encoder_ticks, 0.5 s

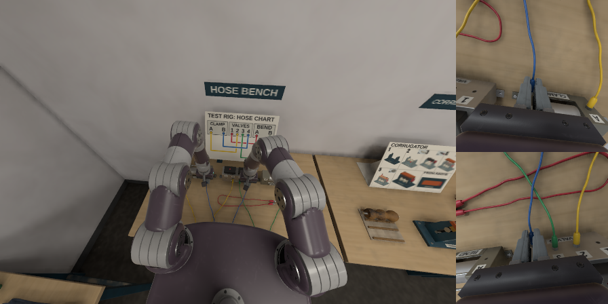R joints -19 57 27 78 2 18 16, 448 -56 55, -2 1 -100, -2 100 1, 10. L joints 0 64 10 96 2 10 -1, 446 190 54, -1 -1 -100, -1 100 -1, 11. Torso joints 886. Base. Camera 19 10 905, 62 7 -78, 12 -99 0
1836,2700,2354,2935,2069,2258,2229,10,2052,2772,2167,3141,2069,2162,2032,11,886,0,0,2048

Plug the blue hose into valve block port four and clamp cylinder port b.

1849,2738,2324,2881,2070,2305,2216,0,2053,2805,2141,3078,2061,2219,2038,1,886,0,0,2048
